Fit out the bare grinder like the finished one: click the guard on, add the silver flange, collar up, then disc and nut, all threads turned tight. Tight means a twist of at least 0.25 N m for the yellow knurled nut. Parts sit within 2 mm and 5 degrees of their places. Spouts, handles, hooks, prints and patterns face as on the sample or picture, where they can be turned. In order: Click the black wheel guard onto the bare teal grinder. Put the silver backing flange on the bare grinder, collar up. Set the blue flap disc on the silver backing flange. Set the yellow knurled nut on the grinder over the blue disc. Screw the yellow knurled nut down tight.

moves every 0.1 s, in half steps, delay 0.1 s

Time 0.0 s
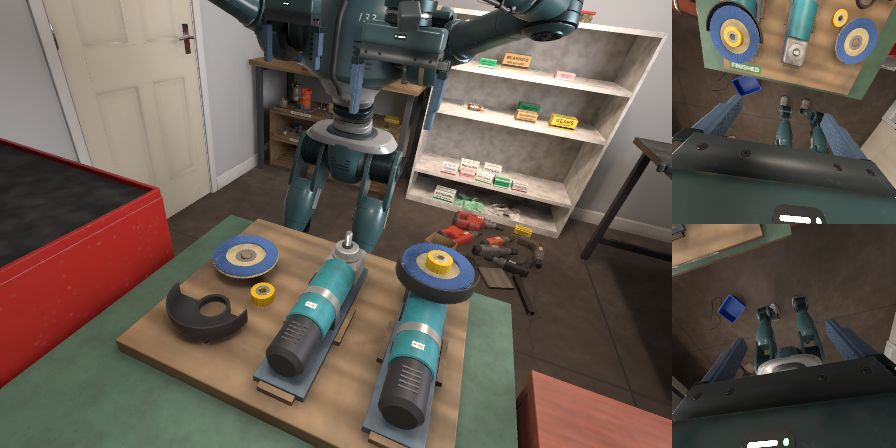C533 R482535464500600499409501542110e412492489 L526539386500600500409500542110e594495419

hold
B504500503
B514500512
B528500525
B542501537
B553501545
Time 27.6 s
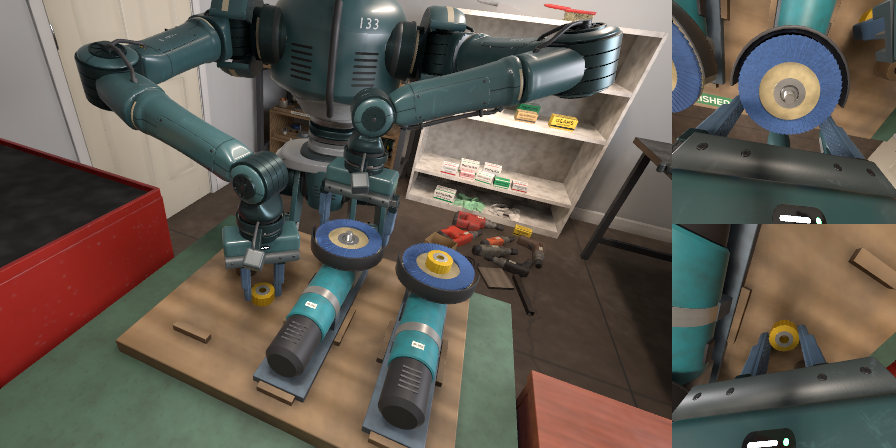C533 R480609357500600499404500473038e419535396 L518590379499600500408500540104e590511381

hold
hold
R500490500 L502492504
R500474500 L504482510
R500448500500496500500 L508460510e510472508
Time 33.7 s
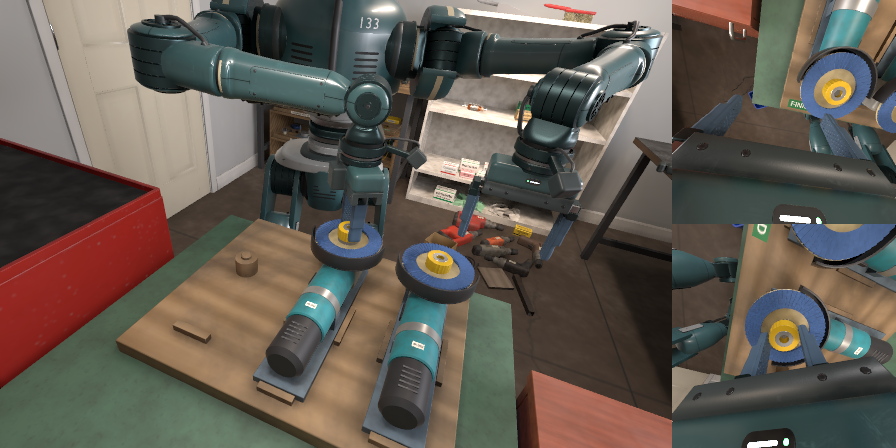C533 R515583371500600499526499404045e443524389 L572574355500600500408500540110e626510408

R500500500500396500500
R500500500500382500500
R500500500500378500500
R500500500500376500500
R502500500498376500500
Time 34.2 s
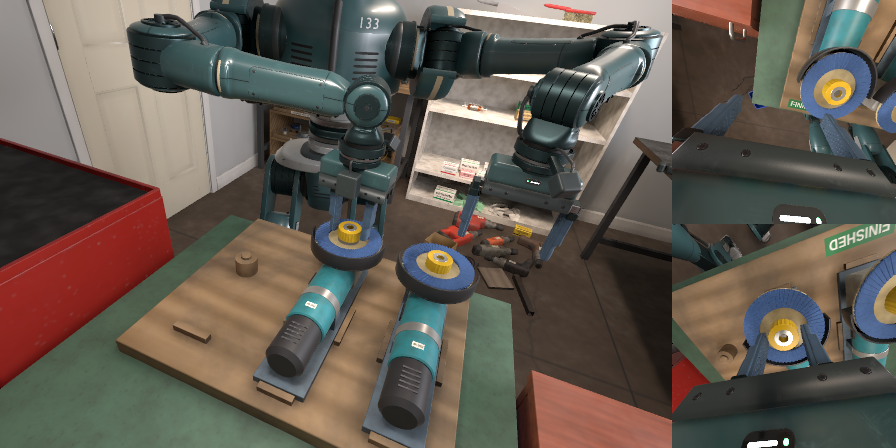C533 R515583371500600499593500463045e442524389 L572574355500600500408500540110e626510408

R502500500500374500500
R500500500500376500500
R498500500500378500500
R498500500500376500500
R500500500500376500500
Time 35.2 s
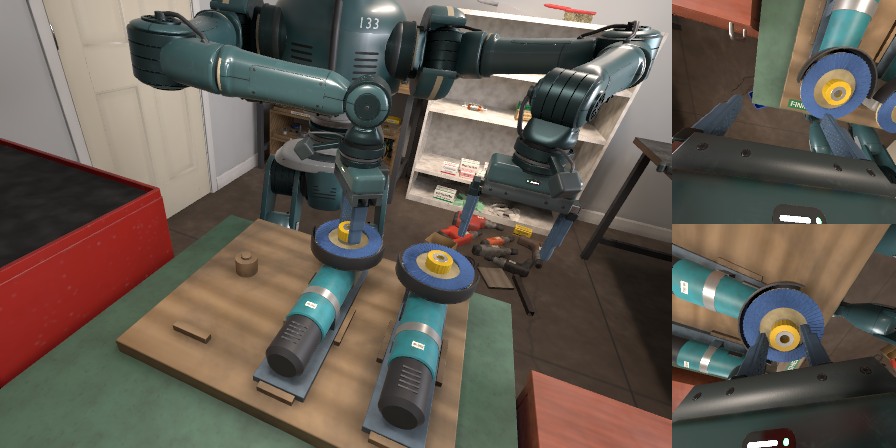C533 R515583371500600499459501591045e443523389 L572574355500600500408500540110e626510408

R500500500500376500500
R500498500500376500500
R500498500500376500500
R500500500500376500500
R500500500500376500500
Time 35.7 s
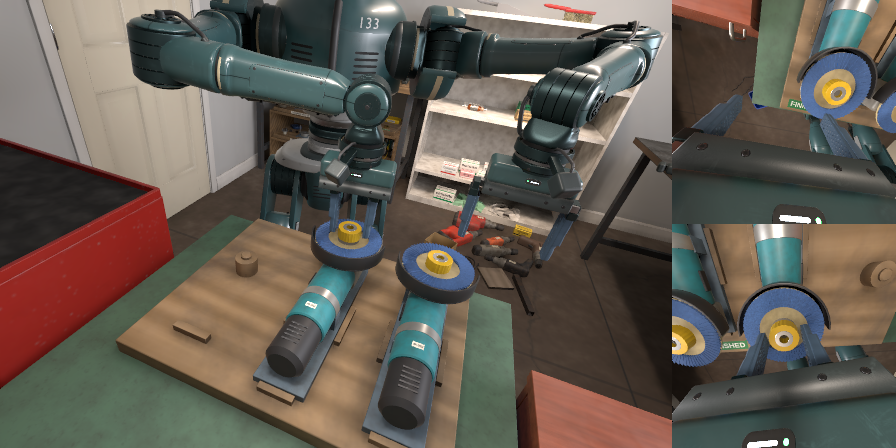C533 R515583371500600499401500514045e443523389 L572574355500600500408500540110e626510408

R500500500500376500500
R500500500500378500500
R500500500500388500460
R500500500500438500460
R500500500500500500460
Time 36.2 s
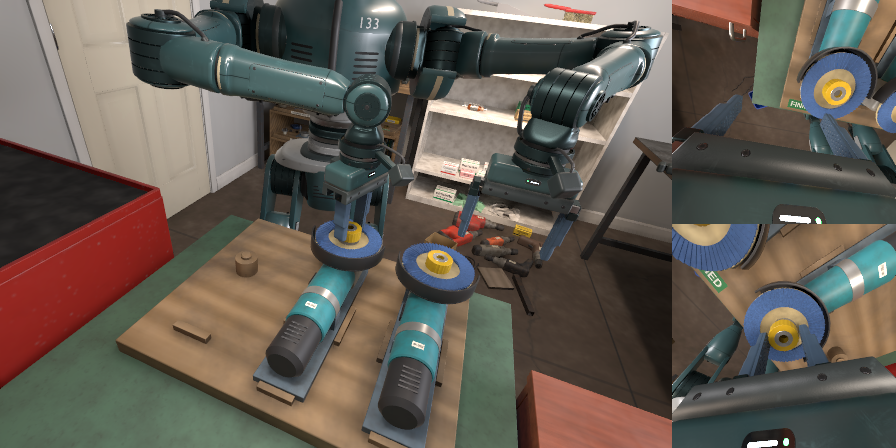C533 R516583371500600499440500420038e443523389 L572574355500600500408500540110e626510408

R500500498500562500490
R500500498500602500490
R500500498500620500490
R500500500500624500500
R500500500500624500500
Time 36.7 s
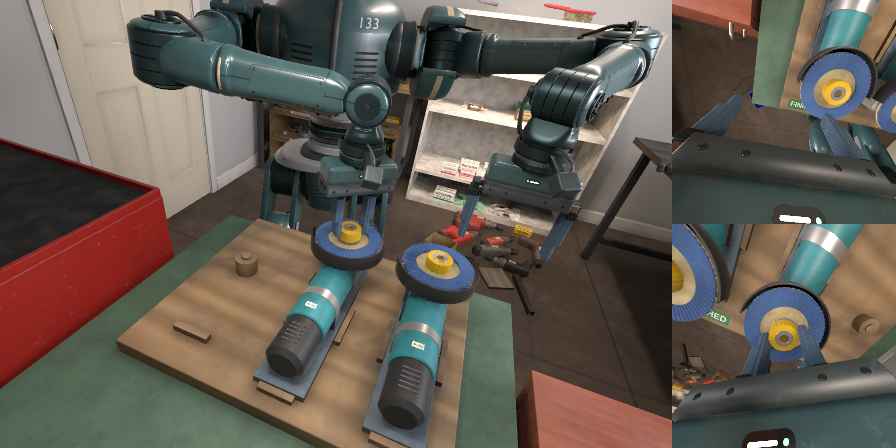C533 R516583371500600499402500482038e443523389 L572574355500600500408500540110e626510408

R500500500500622500500
R500500500500624500500
R500500498500624500500
R500500498500624500500
R500500498500624500500
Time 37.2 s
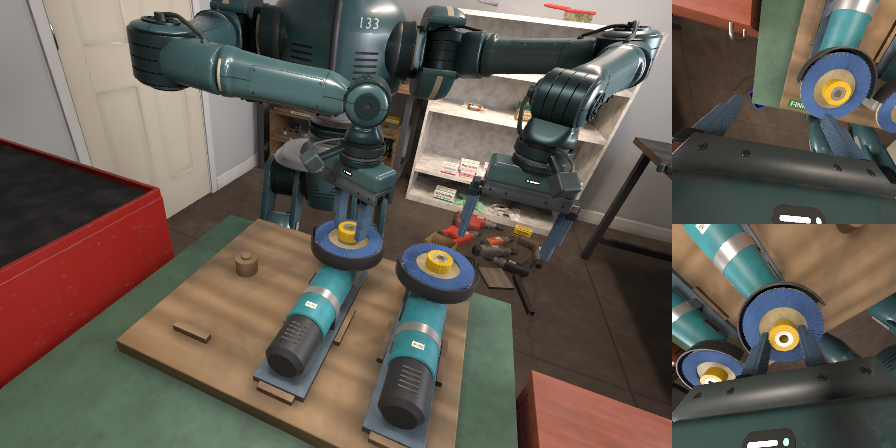C533 R515583371500600499450501587038e442524389 L572574355500600500408500540110e626510408

R500500498500624500500
R500500498500624500500
R500500498500622500500
R500500498500624500500
R500500498500624500500
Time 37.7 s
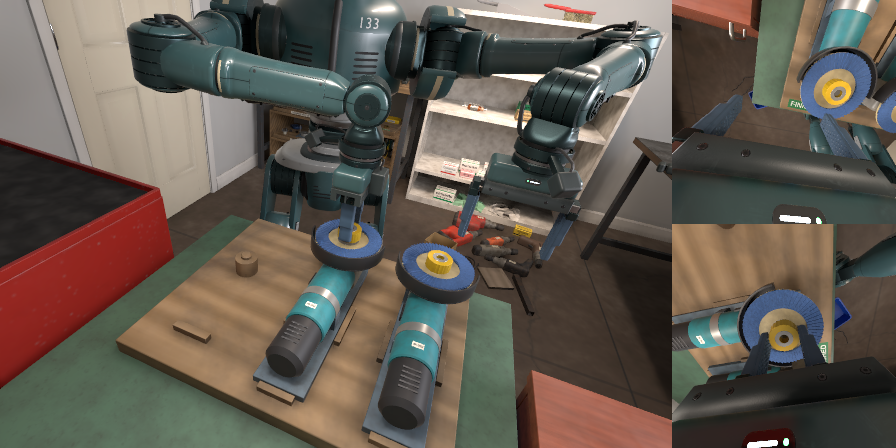C533 R515583371500600499556501583038e443524389 L572574355500600500408500540110e626510408

R500500498500624500500e500496500
R500500498500622500500
R500500498500624500500
R500500498500624500500
R500500498500624500500
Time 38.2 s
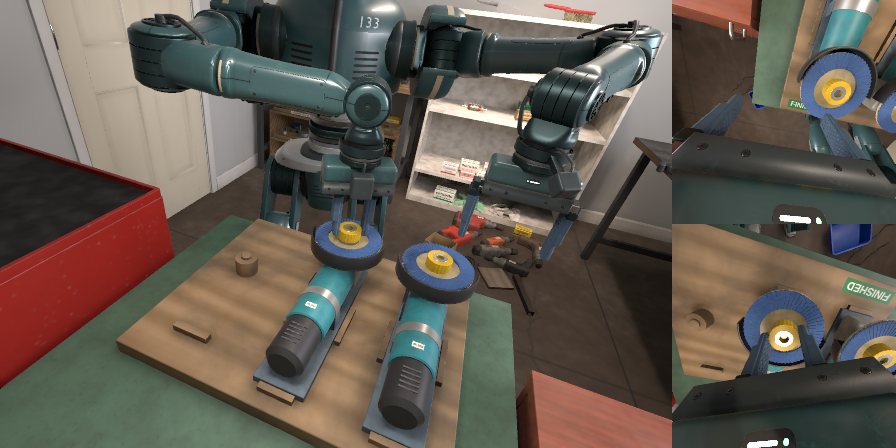C533 R516583371500600499599500485038e443524389 L572574355500600500408500540110e626509408

R500500498498624500500
R500500498498624500500
R500500498500624498500
R500500498500616498500
R500500498500574500500
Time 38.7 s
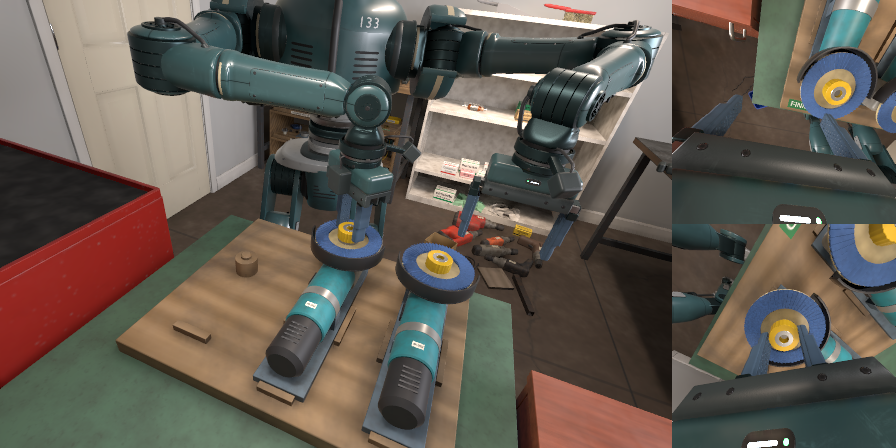C533 R516584371500600499531499405038e443525389 L572574355500600500408500540110e626509408

R500498498498530500500
hold
hold
R500498498498484500510
R500498498498462500508
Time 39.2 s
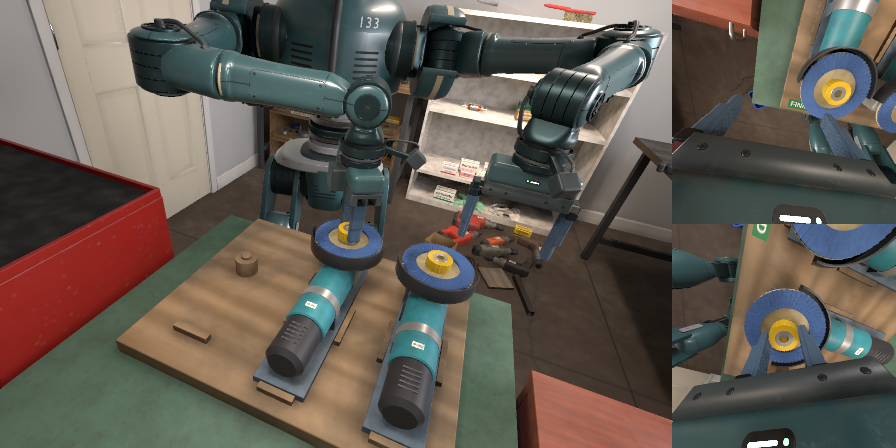C533 R516584371500600499522499402038e443525389 L572574355500600500408500540110e626509408

R500498498498424500500
R500502500500394500500
R500502502500380500500
R500500500500378500500
R500500500500376500500
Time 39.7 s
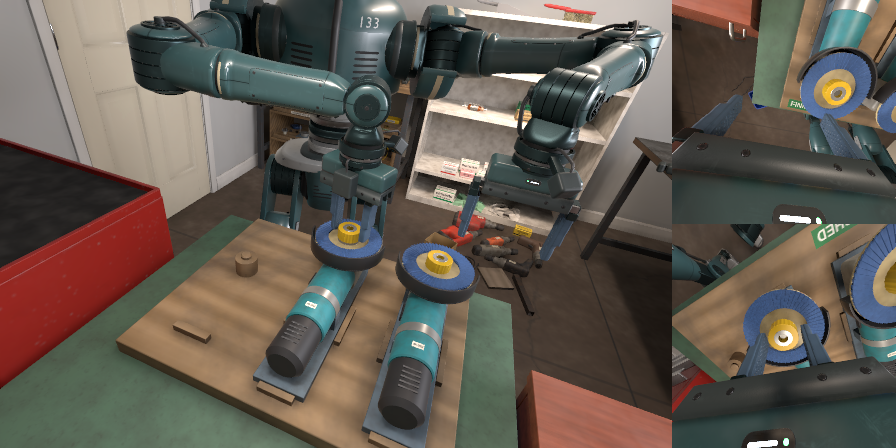C533 R516583371500600499590499457046e442525389 L572574355500600500408500540110e626509408

R500500500500376500500
R500500500500376500500
R500500500498376500500
R500500500498376500500
R500500500500378502500
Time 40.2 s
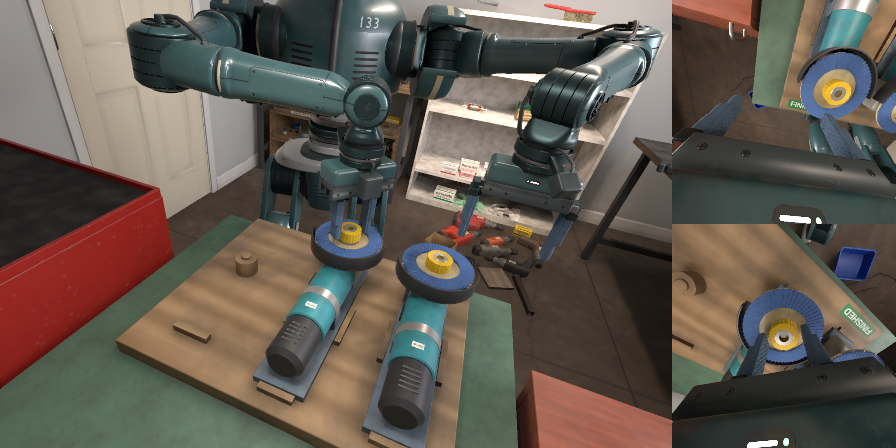C533 R516583371501600499578500563046e442524389 L572574355500600500408500540110e626509408

R500500500500376502500
R500500502500376500500
R498500500500376500500
R500500500500378500500
R500500500500378500500
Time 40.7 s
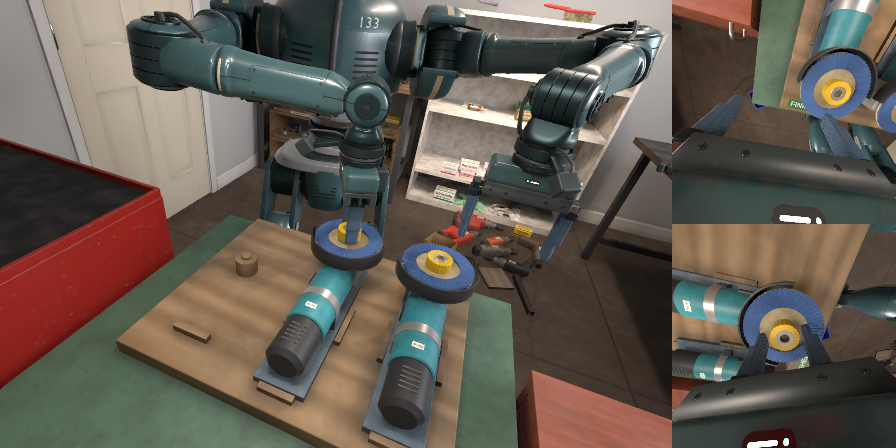C533 R515583371500600499476501597046e442523389 L572574355500600500408500540110e626509408

R500500500500378500500
R500500500500376500500
R500500500500376502500
R500500500500376502500
R502500500500378500500
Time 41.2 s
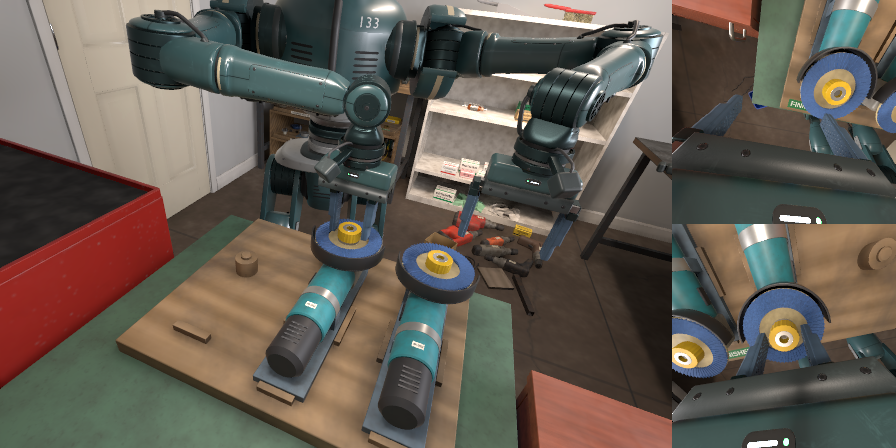C533 R515583371500600499402500520046e443523389 L572574355500600500408500540110e626509408

R500500500500378500500
R500500500500378500500
R500500500500376500500
R500500500500386500460
R500500500500438500460
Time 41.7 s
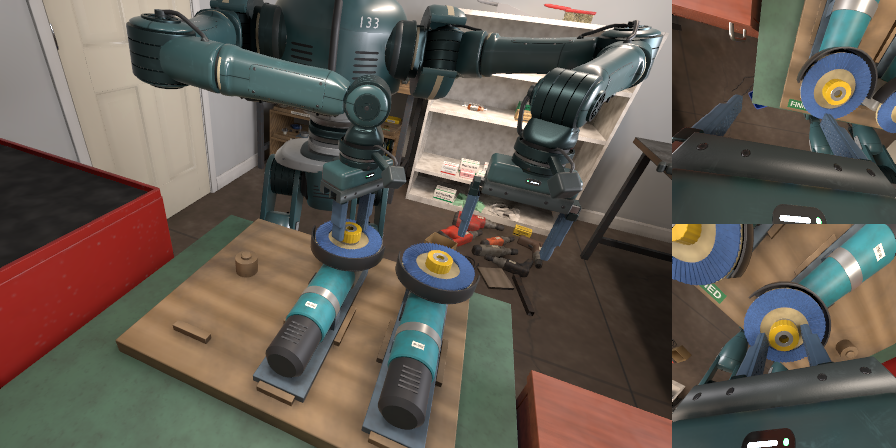C533 R516584371501600499437500422040e442523389 L572574355500600500408500540110e626509408

R500500500500500500460
R500500498500562500500
R500500498500602500500
R500500500500620500500
R500500500500624500500
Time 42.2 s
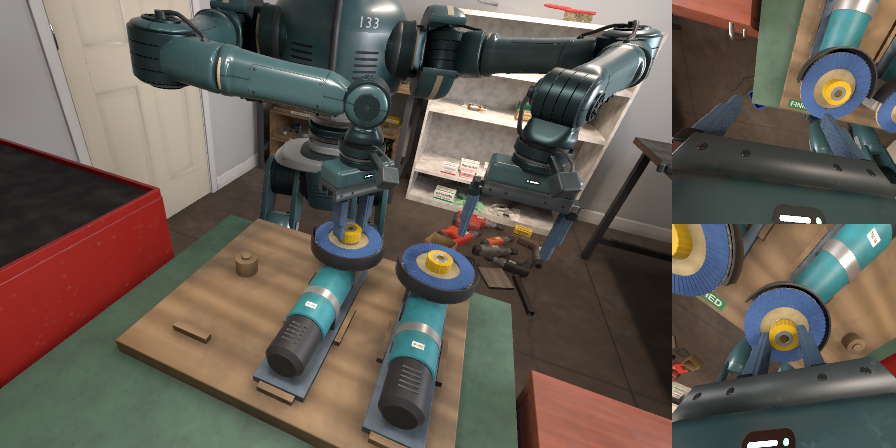C533 R516584371500600499406500466036e443523389 L572574355500600500408500540110e626509408

R500500500500624500500
R500500500500624500500
R500500500500626500500
R500500500500624500500
R500500500500624500500
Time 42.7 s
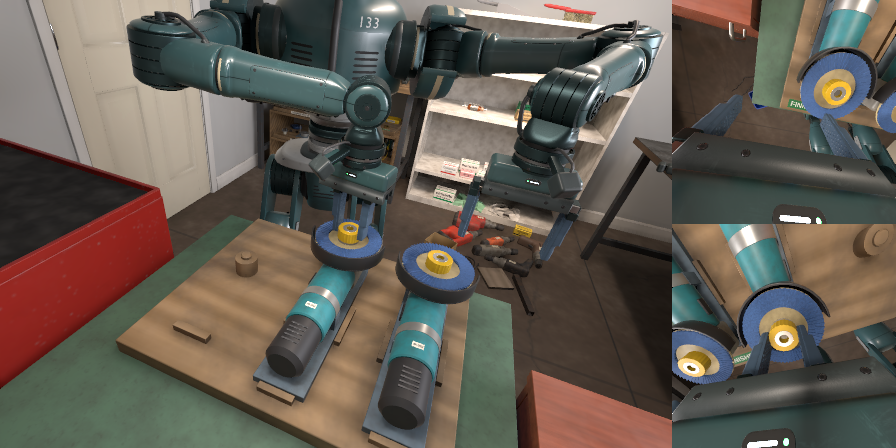C533 R515584371500600499422501562036e443523389 L572574355500600500408500540110e626509408

R500500498500622500500
R500500498500622498500
R500500498500624498500
R502500498500624500500e500494500
R502500498500624500500
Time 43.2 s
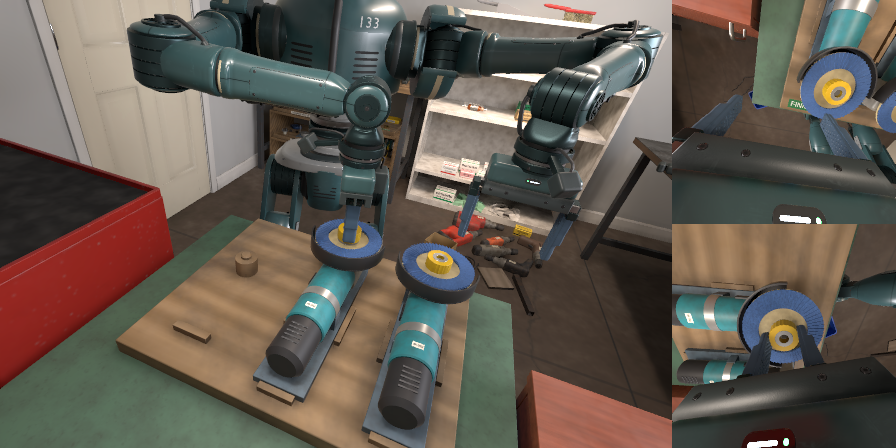C533 R515584371500600499533501594036e443524389 L572574355500600500408500540110e626509408

R502500498500622498500
R500500498500626498500
R500500498500624500500
R500500498498624500500
R500500498498624498500
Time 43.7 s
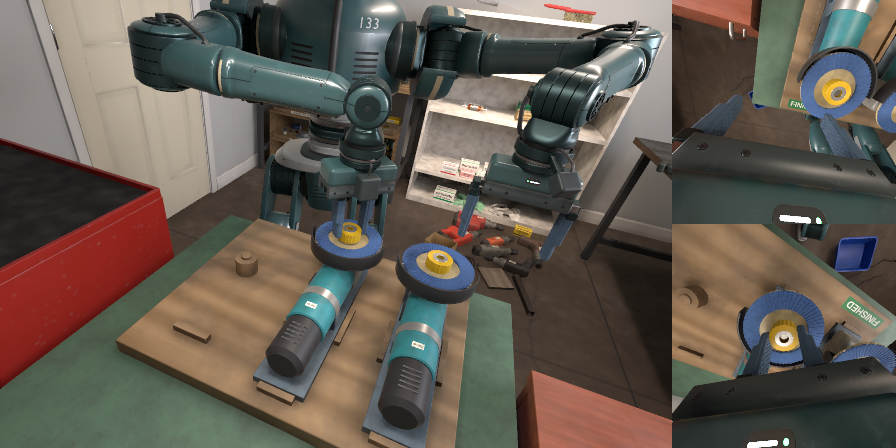C533 R515584371500600499599500511036e443524389 L572574355500600500408500540110e626509408

R500500498500624500500
R500500498500624500500
R500500498498624500500
R500500498498624500500
R500500498498614500500
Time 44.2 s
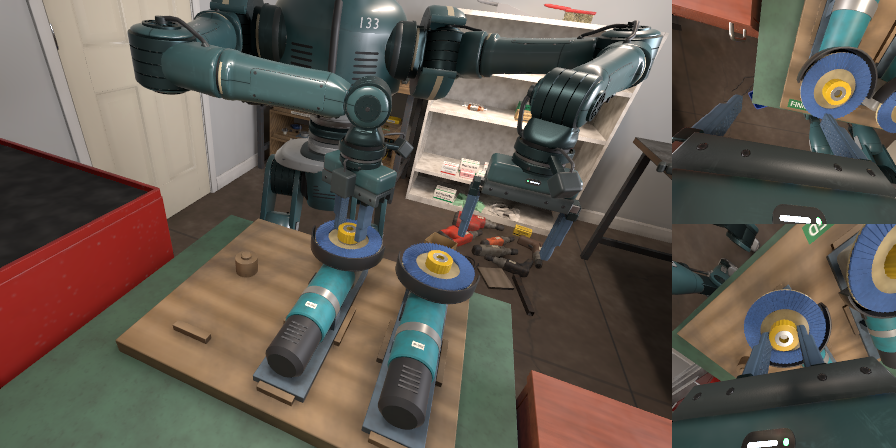C533 R516584371500600499553499415036e443525389 L572574355500600500408500540110e626509408

R500498498498574500500
hold
hold
R500498498498500500500
R500498498498498500510
R500498498498488500500
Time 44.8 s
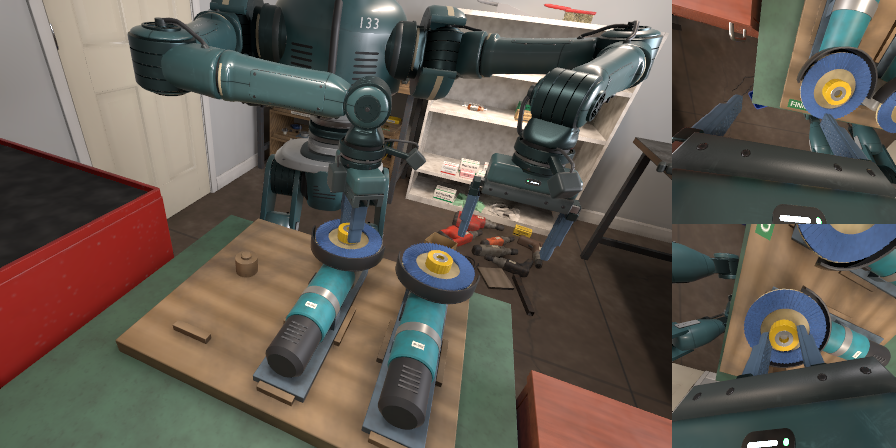C533 R516584371500600499523499403036e443525389 L572574355500600500408500540110e626509408

R500500500500472500500
R500502500500438500500
R500500500500404500500
R500500500500388500500
R500500502500384500500
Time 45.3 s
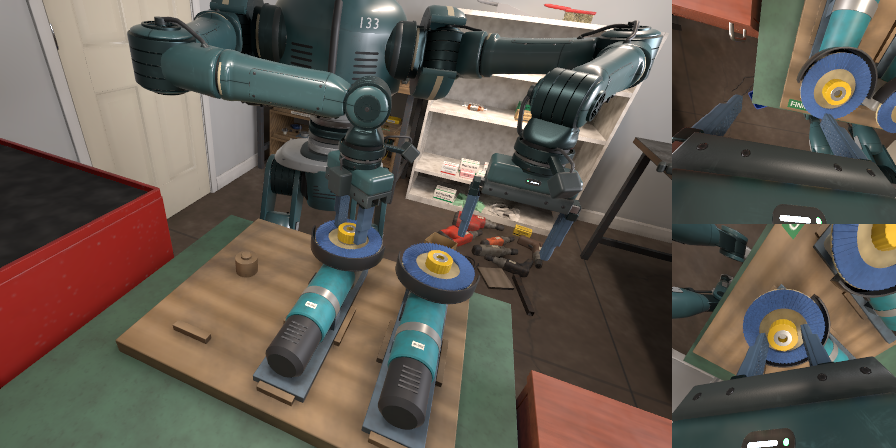C533 R516584371500600499570499428046e443525389 L572574355500600500408500540110e626509408

R500500500500384500500
R500500500500384500500
R500500500500386500500
R500500500500384500500
R500500500500384500500
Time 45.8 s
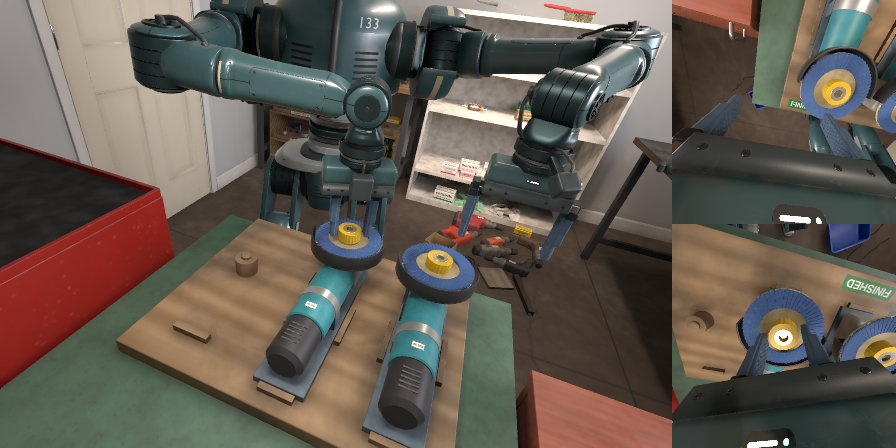C533 R516584371500600499597500525046e443524389 L572574355500600500408500540110e626509408

R500500500500384500500
R500500500500384500500
R500500500500386500500
R500500500500384500500
R500500500500384500500
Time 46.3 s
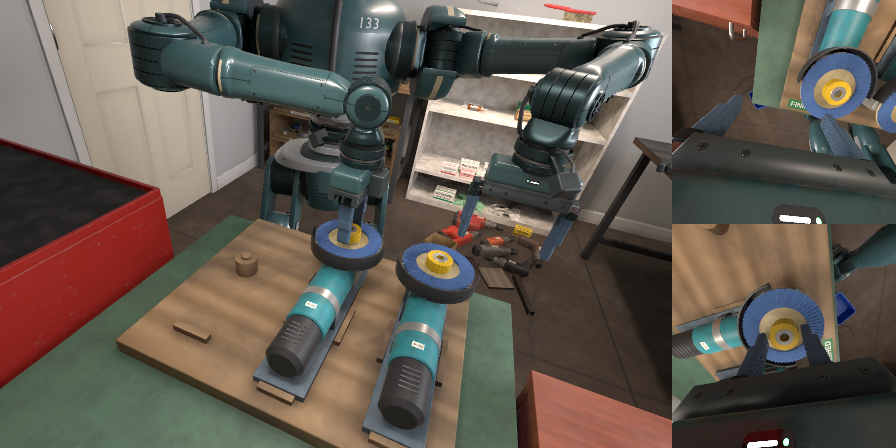C533 R516584371500600499526501597046e443524389 L572574355500600500408500540110e626509408

R500500500500384500500
R500500500500384500500
R500500500500382500500
R500500500500384500500
R500500500500384500500
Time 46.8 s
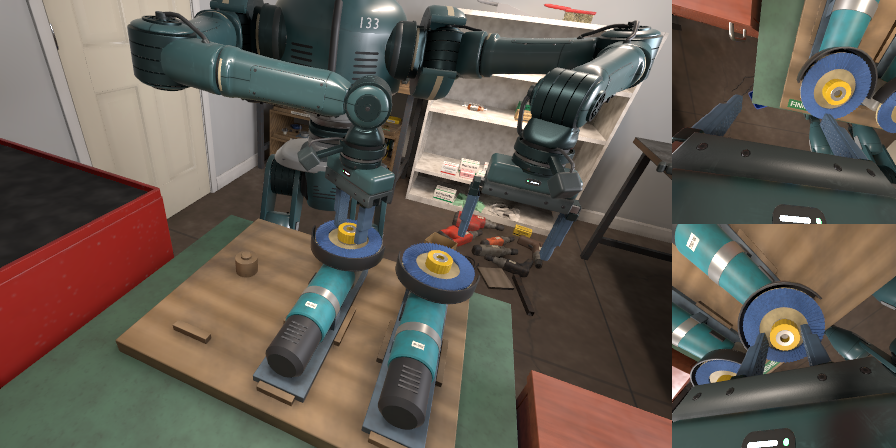C533 R516584371500600499428501569046e443523389 L572574355500600500408500540110e626509408

R500500500500384500500
R500500500500384500500
R500500500500394500460
R500500500500442500460
R500500500500502500460
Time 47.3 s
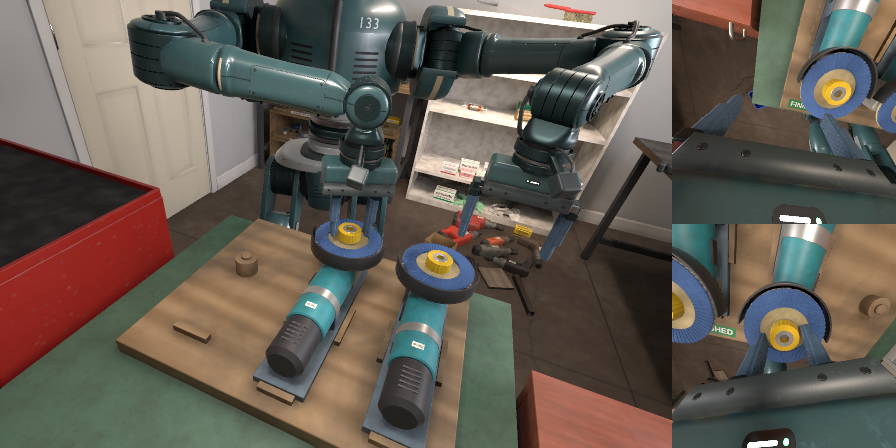C533 R516584371500600499402500478040e443523389 L572574355500600500408500540110e626509408

R500500500500562500463
R500500500500602500500
R500500500500622500500
R500500500500624500500
R500500500500624500500
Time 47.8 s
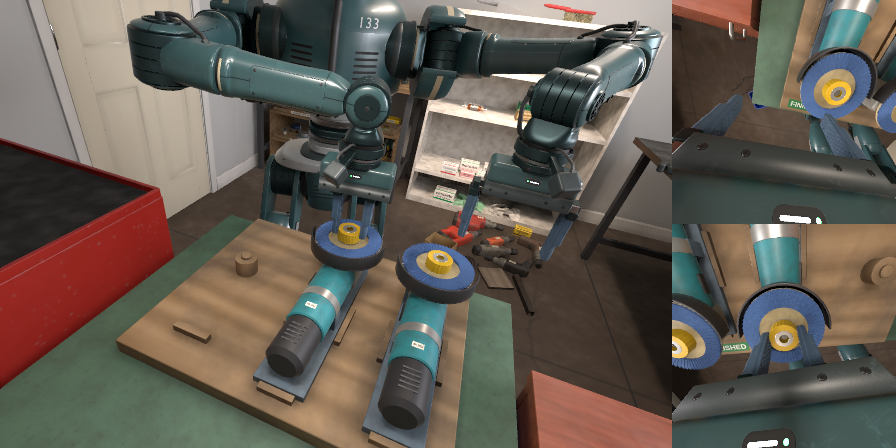C533 R515584371500600499413500549036e443523389 L572574355500600500408500540110e626509408

R502500500500624500500
R502500500500622500500
R502500500500622500500
R502500498500622500500
R502500498500624500500
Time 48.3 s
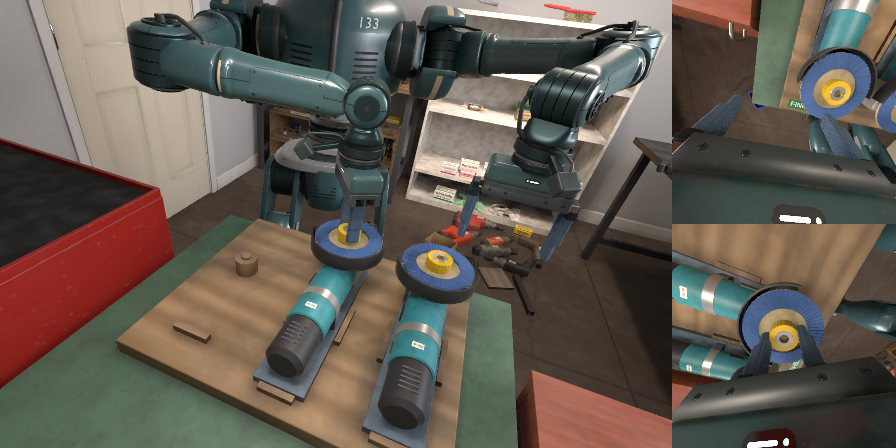C533 R515584371500600499506501600036e443524389 L572574355500600500408500540110e626509408

R502500498500624500500
R502500498500624500500
R502500498500624500500
R502500498498624500500
R502500496498624500500e500494500
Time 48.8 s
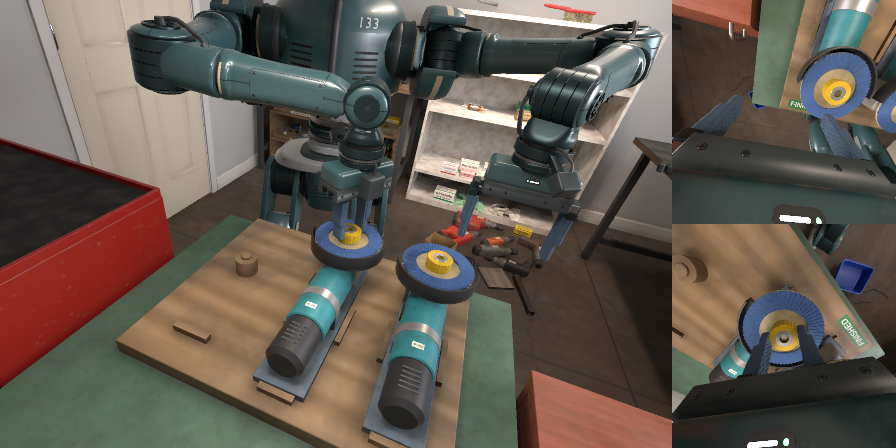C533 R515584371500600499593500537036e443525389 L572574355500600500408500540110e626509408

R500500496500622500500
R500500496500624500500
R500500496500626500500
R500500496500624500500
R500500498500614500500
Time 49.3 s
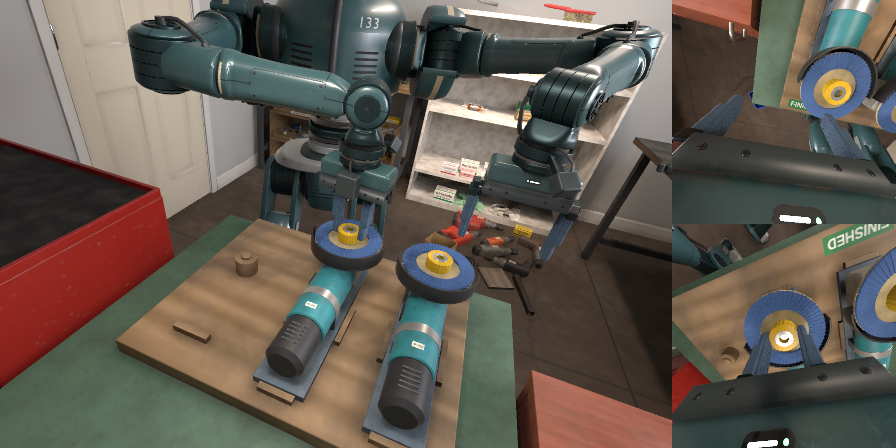C533 R516584371500600499574499432036e443525389 L572574355500600500408500540110e626509408

R500500498500574500500
R498500498500528500500
hold
hold
R498500498500488500510
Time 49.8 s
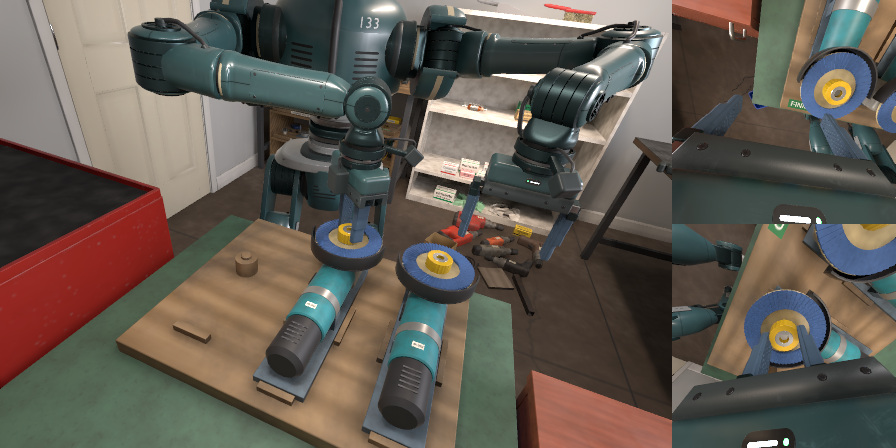C533 R516584371500600499537499407036e443525389 L572574355500600500408500540110e626509408

R498500498500470500500
R500500498500436500500
R500500500500404500500
R500500500500388500500
R500500500500384500500
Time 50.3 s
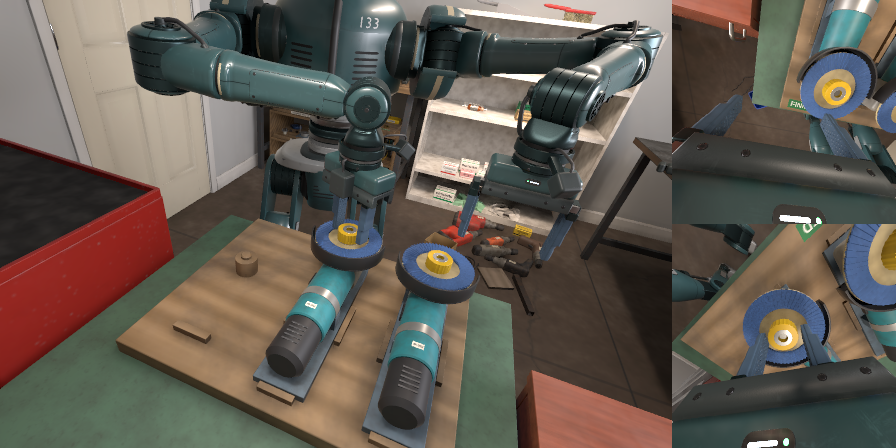C533 R515584371500600499580499440046e443525389 L572574355500600500408500540110e626509408

R500500500500384500500
R500500500498384500500
R500500500498384500500
R500500500500386500500
R500500502500384500500
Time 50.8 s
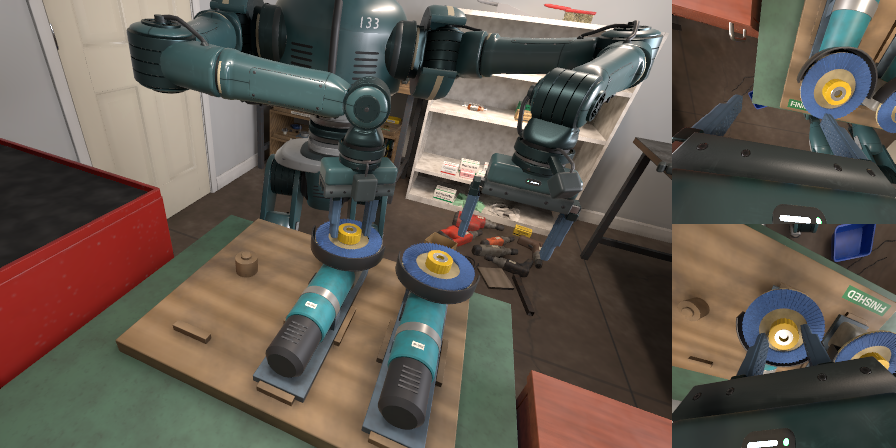C533 R516584371500600499592500540046e443524389 L572574355500600500408500540110e626509408

R500500500500384500500
R500500500500384502500
R500500500500384502500
R500500500500384500500
R500500500500384500500
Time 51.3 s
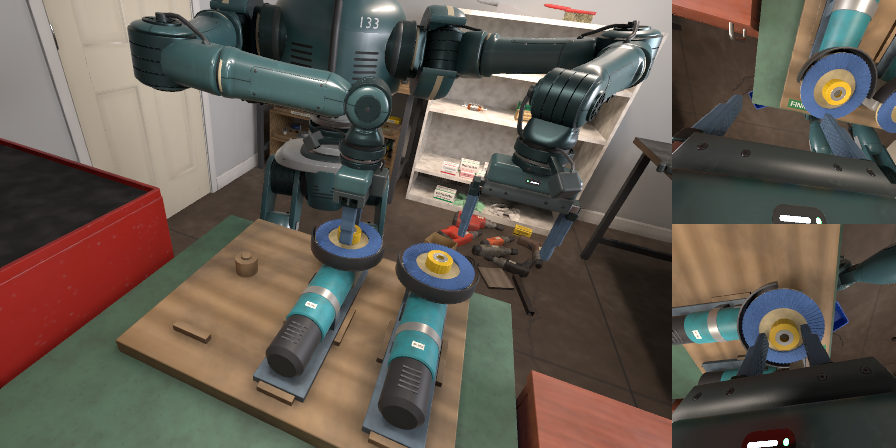C533 R516584371500600499510501599046e443523389 L572574355500600500408500540110e626509408

R500500500500384500500
R500500500500384500500
R500500500500384500500
R500500500500384500500
R500500500500386500500
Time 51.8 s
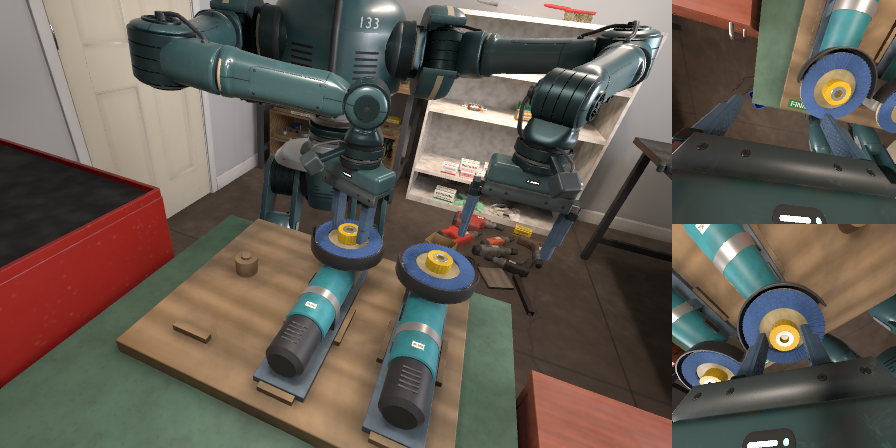C533 R515584371500600499418501557046e442523389 L572574355500600500408500540110e626509408

R500500500500384502500
R500500500500384502500
R500500500500392500460
R500500500500442500460
R500500500500502500460
